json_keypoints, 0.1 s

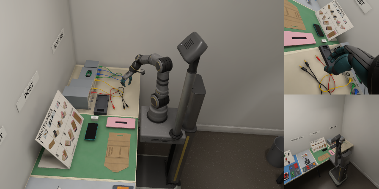R 293 -206 200, 0 0 -100, 89 45 0, 22, tips 13 22 104, 20 56 105, 6 57 105. Base. Camera 242 1213 1314, -4 -76 -65, -100 -2 8
{"arm": {"points": [293.7, -205.8, 320.4, 274.8, -215.6, 200.5, 311.9, -196.7, 200.4], "thumb": [12.8, 22.2, 104.4], "index": [19.9, 56.3, 105.4], "middle": [5.6, 56.6, 105.3]}, "base": [0.0, 0.0, 0.000]}

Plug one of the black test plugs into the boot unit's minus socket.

{"arm": {"points": [293.2, -206.0, 305.8, 274.3, -215.8, 185.9, 311.5, -196.8, 185.7], "thumb": [12.8, 21.8, 104.0], "index": [19.6, 56.4, 105.5], "middle": [5.5, 56.5, 105.8]}, "base": [0.0, 0.2, 0.000]}
